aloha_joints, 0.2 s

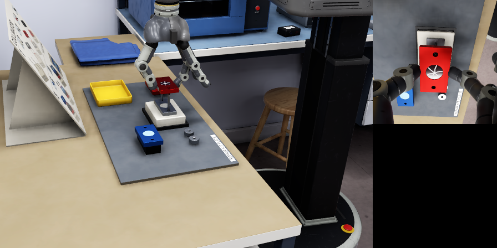R joints -13 45 23 101 -37 45 -149, 542 280 959, 0 0 -100, -99 -12 0, 43, tips 0 -35 176, 30 97 176, 0 31 177, -30 101 174. Torso joints 882. Camera 765 1437 1458, -21 -86 -47, -97 22 3
[-0.221, 0.780, 0.394, 1.764, -0.644, 0.792, -2.607, 0.28, 0.000, -0.035, 0.176, 0.030, 0.097, 0.176, 0.000, 0.031, 0.177, -0.030, 0.101, 0.174, 0.882]

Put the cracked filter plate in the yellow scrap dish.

[-0.217, 0.752, 0.387, 1.764, -0.620, 0.815, -2.558, 0.18, 0.000, -0.023, 0.173, 0.030, 0.098, 0.175, 0.000, 0.014, 0.173, -0.030, 0.108, 0.170, 0.882]
